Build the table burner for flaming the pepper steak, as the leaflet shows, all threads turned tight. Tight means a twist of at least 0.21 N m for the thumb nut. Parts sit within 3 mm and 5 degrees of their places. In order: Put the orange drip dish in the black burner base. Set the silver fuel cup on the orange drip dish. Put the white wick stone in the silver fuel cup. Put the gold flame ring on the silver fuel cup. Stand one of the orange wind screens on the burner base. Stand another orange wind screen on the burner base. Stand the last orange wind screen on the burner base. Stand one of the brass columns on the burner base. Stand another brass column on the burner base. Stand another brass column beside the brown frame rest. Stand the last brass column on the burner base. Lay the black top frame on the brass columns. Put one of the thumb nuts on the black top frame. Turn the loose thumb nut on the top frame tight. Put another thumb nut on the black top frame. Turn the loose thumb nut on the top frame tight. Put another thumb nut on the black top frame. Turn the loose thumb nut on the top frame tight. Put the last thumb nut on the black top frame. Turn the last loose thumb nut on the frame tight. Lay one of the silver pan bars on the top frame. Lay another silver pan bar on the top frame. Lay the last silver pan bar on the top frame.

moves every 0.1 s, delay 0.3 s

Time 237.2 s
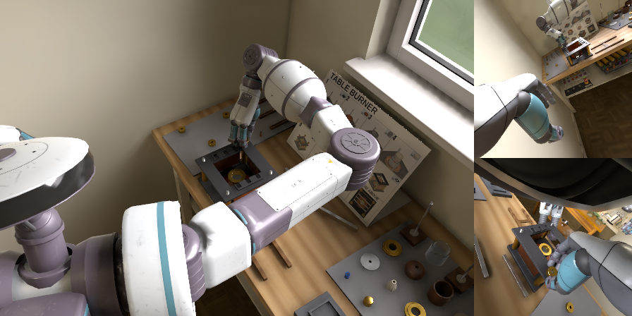C549 R506743486500600500442500419021t522537653i534579654m509579654e568687411 L355713429500600500424500434058t521481653i530403654m506403655e248673340

R501499499501559502500t504527490i498487496m499487495
R500499499501557502500i498487495
R500499499501551501500
R500499500501545501500
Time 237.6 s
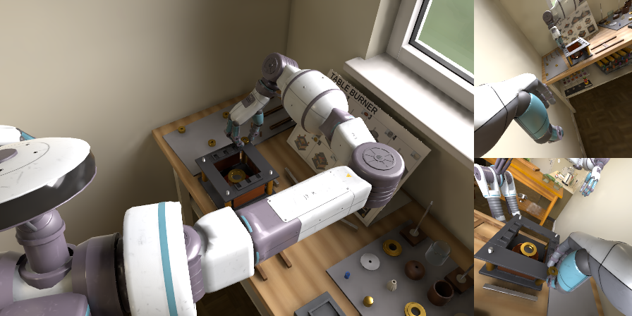C549 R507744485501600499401501484015t521542652i534578654m508577654e579684392 L355713429500600500424500434058t521481653i530403654m506403655e249673340

R499499500502541501500
R499498500502538501500
R499499500501536501500
R499499500500535501500
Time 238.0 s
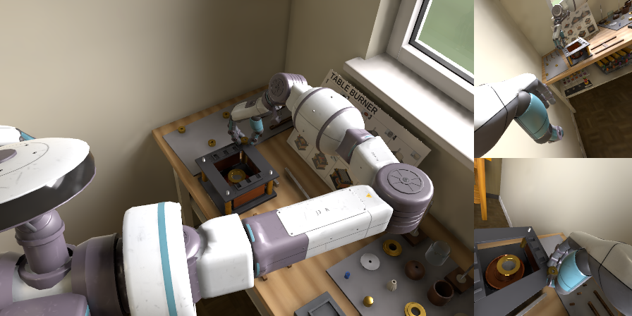C549 R507744485501600498413502550015t522542652i534578654m508576653e585680377 L355713429500600500425500434058t521481653i530403654m506403655e249673340

R499499500500536500500
R499499501500536500500
R499499501501537500500
R499499501501538500500
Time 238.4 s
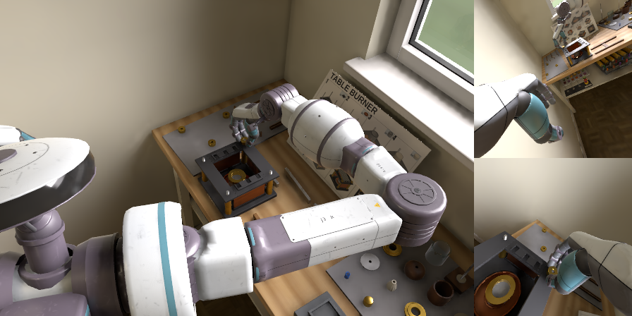C549 R507744484500600499448501586015t522541652i534578654m508576653e587678372 L355713429500600500425500434058t521481653i530403654m506403655e249673340

R499499501500542500500
R499499502500542500500e492507529
R500499502500530499500
hold
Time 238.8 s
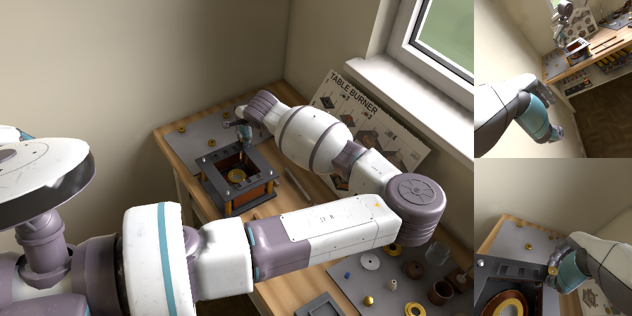C549 R506744484500600500497500600015t522541652i534578654m508576653e586680375 L355713429500600500425500434058t521481653i530403654m506403655e249673340

hold
hold
R501499502500518500500
R500499502499535500500t503520493i498491497m500492496
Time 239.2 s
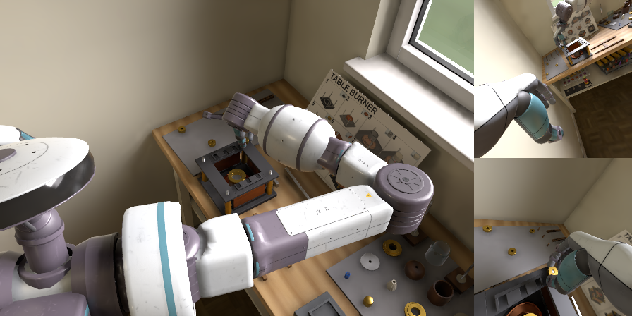C549 R506744484500600500531500595015t521541652i534577653m508576654e584681381 L355713429500600500424500434058t521481653i530403654m506403655e249673340

R500500502499545499500t500507498i499497499m500497499e478510548
R500500502499543499500t500499500i500501500m500501500
R501499501499529499500
R501500500t503501500i500502500
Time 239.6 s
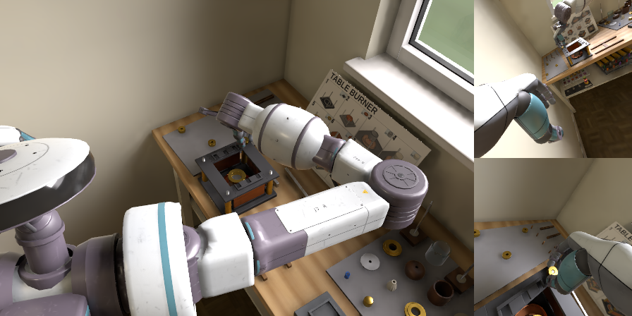C549 R506743485499600500557501582015t520541652i534577654m508576654e580684392 L355713429500600500425500434058t521481653i530403654m506403655e249673340

Rt503501500m500501500
Rt503500499i500503500m500503500
R500501500499500499500t503500499i500502500
Rt503500499i500501500
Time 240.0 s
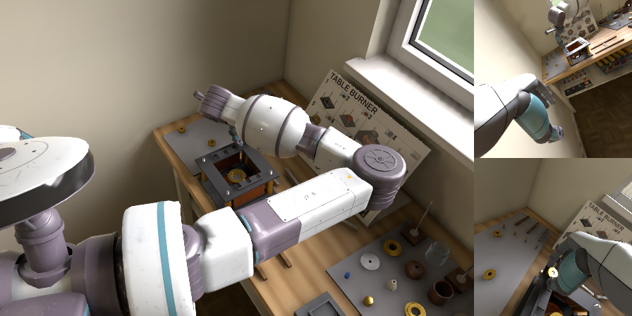C549 R506743485499600501581500559021t518536653i534579653m508577654e576685399 L355713429500600500424500434058t521481653i530403654m506403655e249672340

Rt503501500i500499500
R500500500499488500500i500498500
R500499500500466500500t502502500
R501498499500450500500
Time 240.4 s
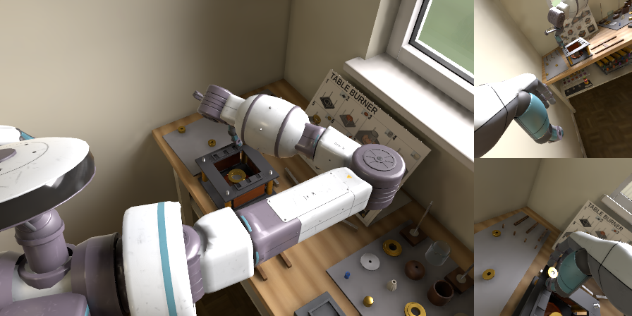C549 R506743485500600500581500559025t521535652i534581653m508580654e576685399 L355713429500600500425500434058t521481653i530403654m506403655e249672340

R502497498501446500500
R502497498501448501500t499502500
R502499500501453502500t499501500
R502501500501457502500t498501500
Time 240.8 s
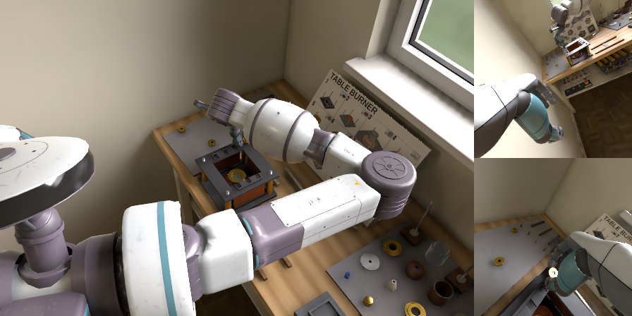C549 R506743485501600499545501589023t523536652i534579653m508580654e583682385 L355713429500600500424500434058t521481653i530403654m506403655e249673340

R502501501501460501500t499497501i499503501m501499501
R502501500501462501500m501497501
R501501501500463501500m501496501
R501501501500465501500t500499500i500501500m500495500
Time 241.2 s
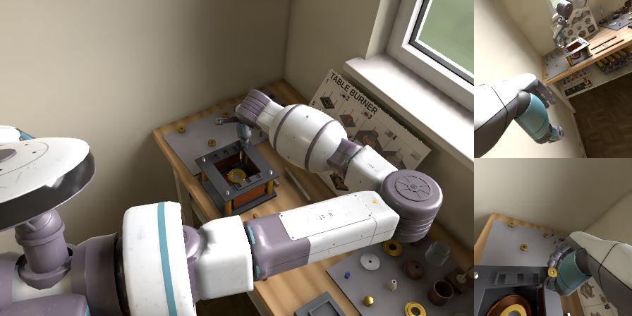C549 R506743485501600499483501599022t522537653i534579654m508580654e587678373 L355713429500600500425500434058t521481653i530403654m506403655e249673340

R500500501500476502500t501511498i500495499m500496498
Rt502523493i499490497m499491495
R500500499500498501500t503531489i498485496m499487493
R499499499500502500500t503525491i499489497m499489495
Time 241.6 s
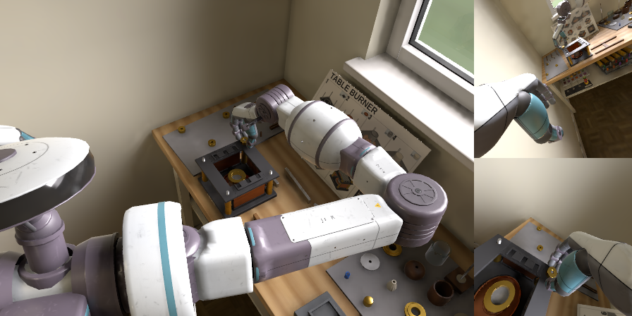C549 R507743485501600500438501579025t521534653i533582654m509577655e587678373 L355713429500600500425500434058t521481653i530403654m506403655e249672340

R499499500500513500500t503527490i498488496m500488494
R498499500499526500500i498487496
R498499499500533500500i498488496
R499499500500525500500t506526490
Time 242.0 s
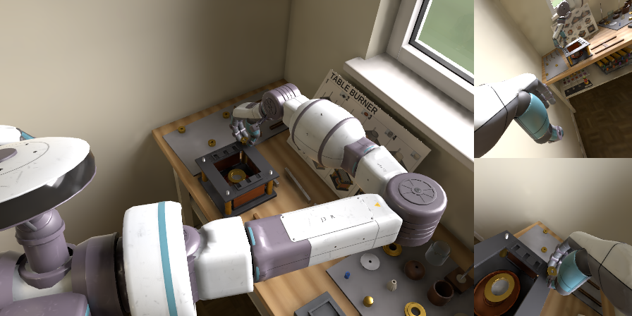C549 R507743485500600500437500577016t521540652i534579654m508575653e587678372 L355713429500600500425500434058t521481653i530403654m506403655e249672340

R499499500501512500500
Rt510526490
hold
hold
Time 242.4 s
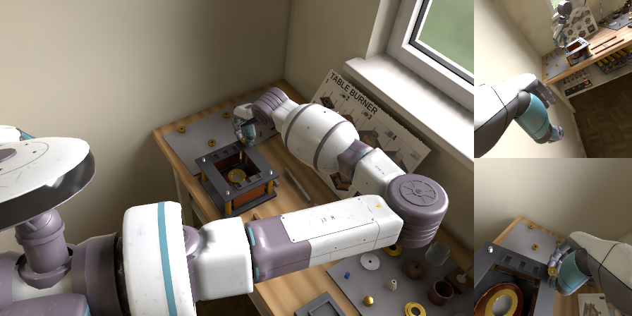C549 R507743485500600499467500594016t517541652i534577653m509576653e587678371 L355713429500600500425500434058t521481653i530403654m506403655e249672340

R499499500500516500500
R499499500499531500500t511526490
R498499500499541500500
R498499501500544499500
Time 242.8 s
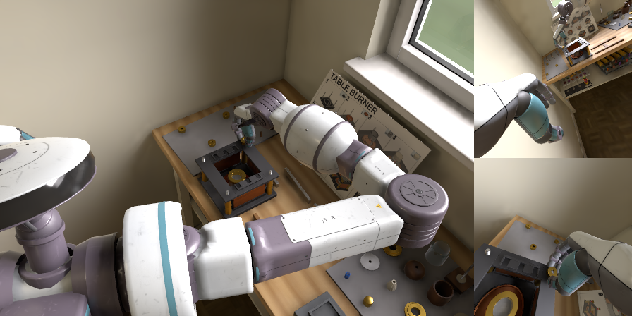C549 R507744485500600500468500595016t517541652i534577653m509576653e587678372 L355713429500600500425500434058t521481653i530403654m506403655e249672340

R498499501501534499500
R499499502501518499500t513526491
hold
Rt516527491m498487495
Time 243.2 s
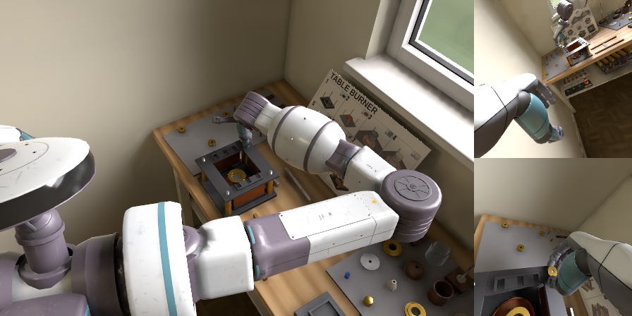C549 R506743484499600500522501598015t516541651i534577653m509576653e585681380 L355713429500600500425500434058t521481653i530403654m506403655e249672340

hold
Rt511518495i498493498m499492497
Rt503504499i499498499m501499499
R500498501t500499500i500501500m501501500
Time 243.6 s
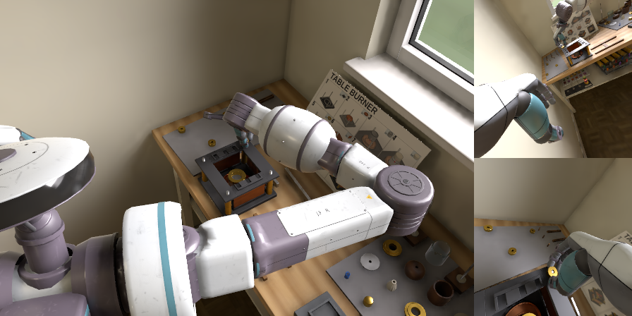C549 R506743485500600500529500596015t515541651i534577653m509575653e584682381 L355713429500600500425500434058t521481653i530403654m506403655e249672340

Rm501501500
Rt500500499i500501500m501501500
Rt501500500i500501500m501502500
Rt501498500i500503500m500504500
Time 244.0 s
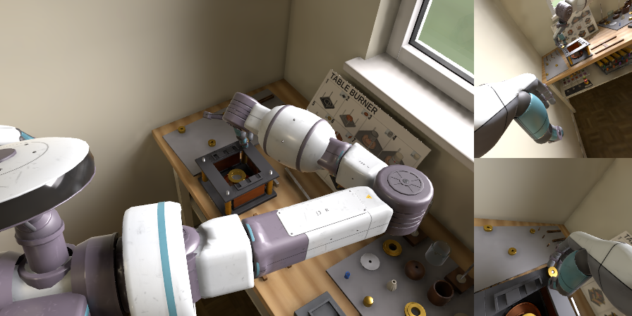C549 R506743485500600500529500596018t514539652i534578653m509576653e584682381 L355713429500600500425500434058t521481653i530403654m506403655e249672340

Rt501498500i500503500
R500496500i500502500
R500486500t502498500m500501500
R497477500500498500500t504495501i500503501m500504501
R486477498500492500500t504495501i499504501m500505501
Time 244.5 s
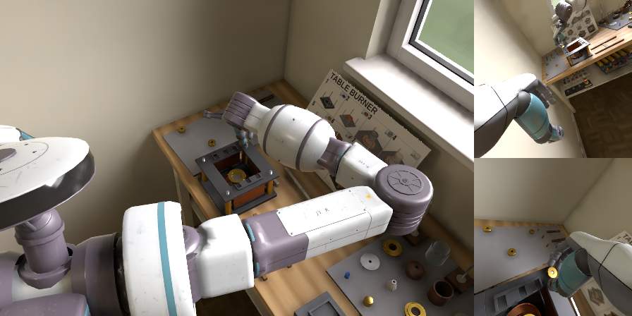C549 R506743485500600500530500595024t515536652i534581654m509580653e584682381 L355713429500600500425500434058t521481653i530403654m506403655e249672340

R474485496499486500500t504496501
R466494495500482500500
R463501495500480500500i500501500
R463504495500480500500
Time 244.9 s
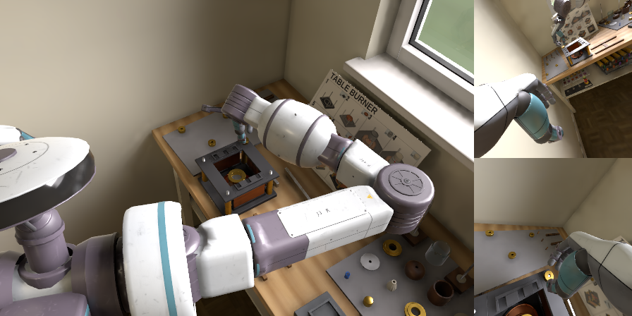C549 R503735484500600500523500597033t519532653i534585654m509585654e584681382 L355713429500600500425500434058t521481653i530403654m506403655e249672340

R463504495500480500500e495503513
R463503495500480501500e494502514
R463503494500480501500e494502514
R463504494500480501500
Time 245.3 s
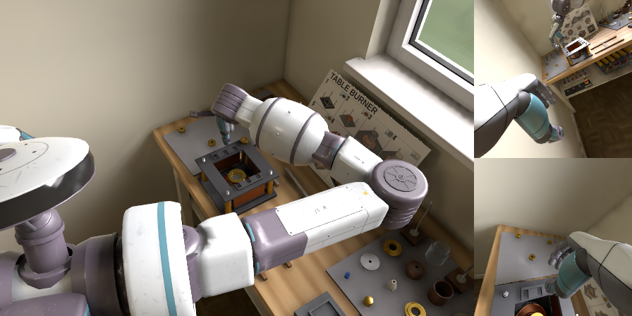C549 R488735482501600500497500600035t521530653i534586654m509586654e582683387 L355713429500600500425500434058t521481653i530403654m506403655e249672340

R463503495500479500500
R463504495500479500500
R463504495500480501500
R463504494500480501500
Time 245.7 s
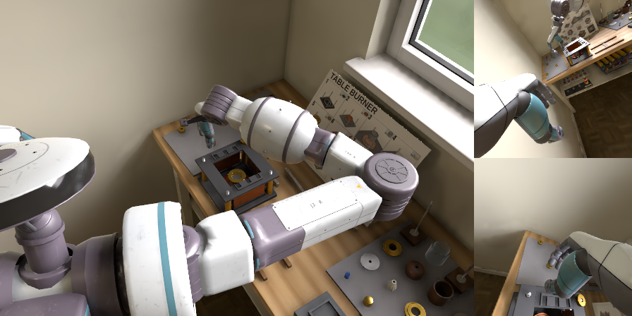C549 R473737480500600500469500595035t521530653i534586654m509586654e578685394 L355713429500600500425500434058t521481653i530403654m506403655e249673340

R464504494500480501500
R463504494500480500500
R463504495499480500500e484505525
R463504495499480501500
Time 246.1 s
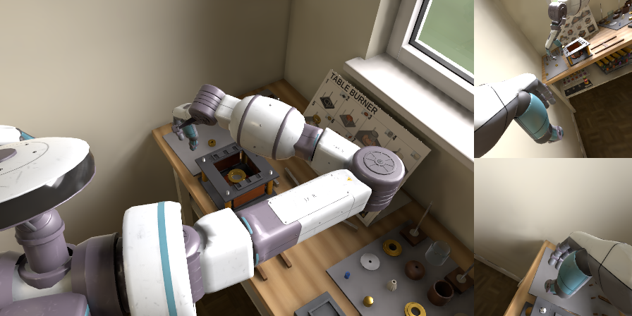C549 R459738478500600500443500582035t521530653i534586654m509586654e574688403 L355713429500600500425500434058t521481653i530403654m506403655e249673340

R466503496500482501500
R474503496500486500500
R482501497500490500500
hold
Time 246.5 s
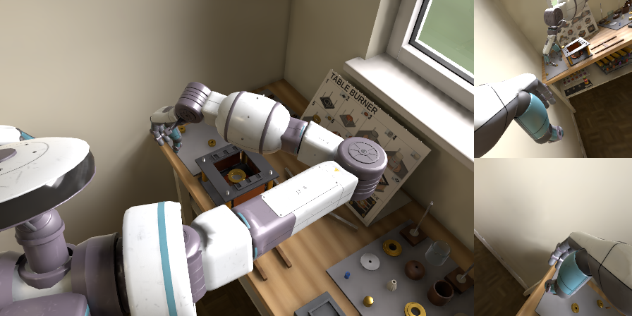C549 R444740476500600500423500563035t521530653i534586654m509586654e566691413 L355713429500600500425500434058t521481653i530403654m506403655e249672340

R498500499
hold
R500500500
hold
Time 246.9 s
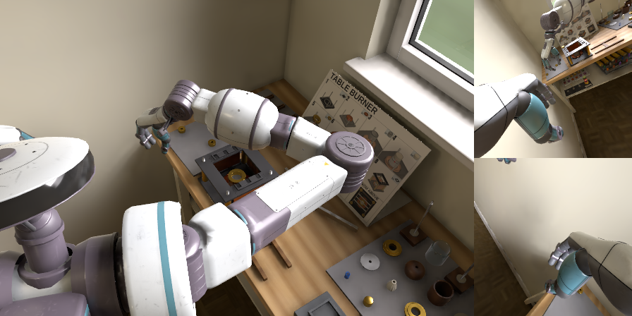C549 R438740475501600500416501554035t521530653i534586654m509586654e564692416 L355713429500600500424500434058t521481653i530403654m506403655e249672340

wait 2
B499503496
B495508486
B491517472
B487524458
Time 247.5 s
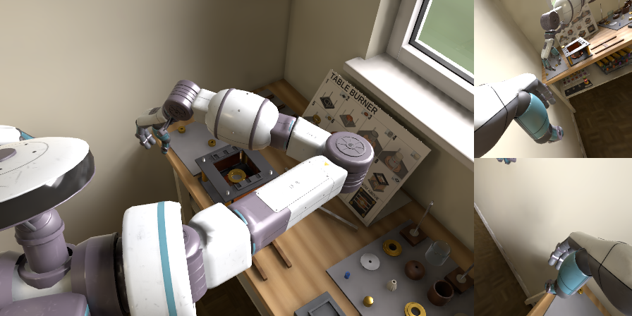C549 R438740475500600500416500554035t521530653i534586654m509586654e564692416 L355713429500600500425500434058t521481653i530403654m506403655e248672340

B484531448
B482535442
B481537440
B481536441
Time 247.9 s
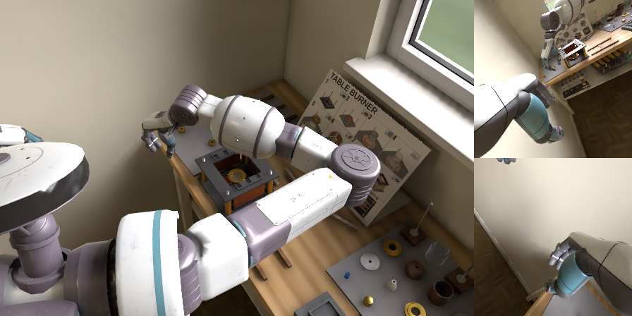C549 R445740468500600500421500561035t521530653i534586654m509586654e566692395 L359713430500600500419500441058t521481653i530403654m506403655e244672352

B483533445
B486528453
B489521463
B493513476
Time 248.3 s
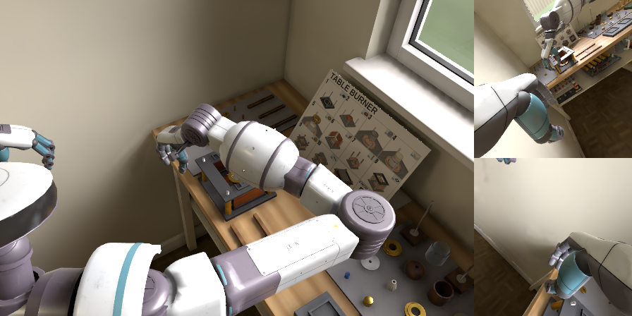C549 R456740452500600500432500573035t521530653i534586654m509586654e564692360 L365713429500600500411500455058t521481653i530403654m506403655e240672371

B497505490
hold
hold
hold
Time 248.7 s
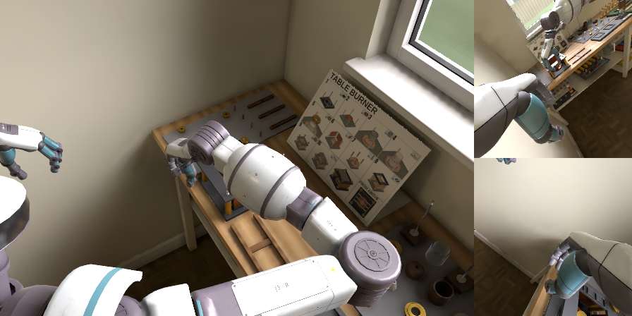C549 R462740443500600500439500579035t521530653i534586654m509586654e561692345 L369713428500600500407500464058t521481653i530403654m506403655e239672381

hold
hold
hold
hold
